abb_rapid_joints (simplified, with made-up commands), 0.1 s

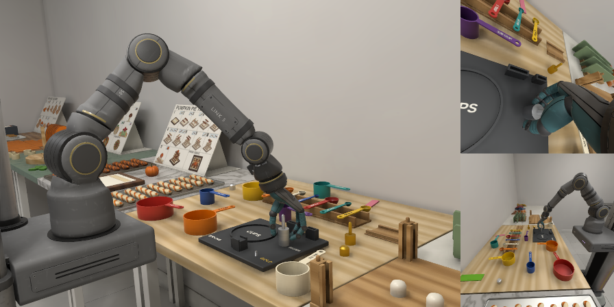R joints -3 37 -32 109 38 21 -20, 460 -185 44, -23 15 -96, 79 -55 -27, 32, tips 12 17 104, 18 62 105, 3 62 105. Torso joints 593. Base. Camera -263 -960 444, 59 79 -19, 79 -61 -6
MoveAbsJ [-2.6,37.3,-32.1,108.9,38.4,21.2,-19.6], v10, fine, tool0;
g_MoveTo 31.6;
Set_thumb [12.4,17.3,104.4];
Set_index [18.3,61.5,105.0];
Set_middle [3.4,61.6,104.9];
Set_torso [592.9];
Set_base [0.0,0.0,0.0];

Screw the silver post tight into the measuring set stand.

MoveAbsJ [20.3,34.7,-10.8,105.8,39.2,25.4,-60.8], v1000, fine, tool0;
g_MoveTo 32.4;
Set_thumb [12.5,17.8,104.4];
Set_index [18.3,61.6,104.9];
Set_base [-0.1,0.1,0.0];
